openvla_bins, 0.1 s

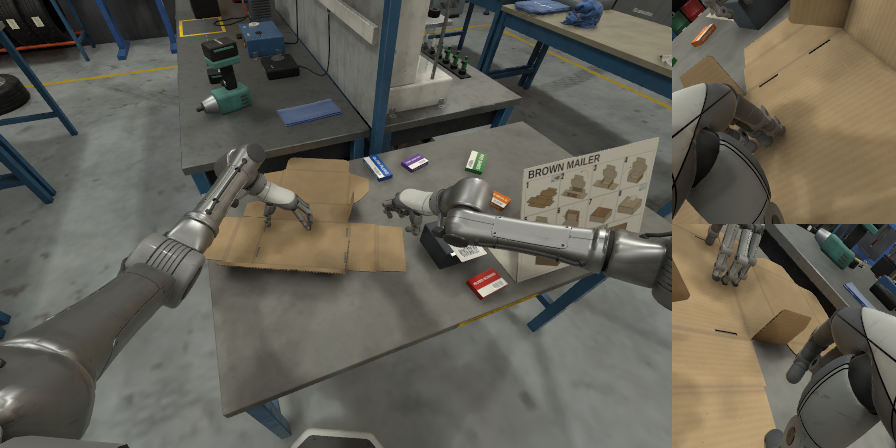R 172 -1 826, -10 53 84, -73 -62 30, 29, tips 15 20 122, 16 82 124, 7 47 80, -11 44 72. L -144 4 899, 5 68 73, -100 2 5, 104, tips 9 11 132, 25 -112 135, 6 -112 136, -11 -113 131. Base. Head 3 49. Camera 699, 0 -65 -76

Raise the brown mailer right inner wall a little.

130 138 136 128 128 128 70 128 128 128 128 128 128 128 128 128 128 128 128 128 128 128 128 128 128 226 128 128 128 128 128 128 128 128 128 128 128 128 128 128 128 128 128
